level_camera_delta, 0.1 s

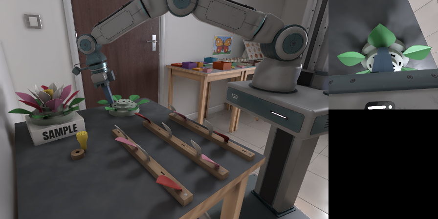R -213 253 724, 25 97 3, -10 -1 100, 0. Base. Camera 1080, 1 37 93, 100 -2 0

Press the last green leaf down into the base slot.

R502504501500500500501 B500500500
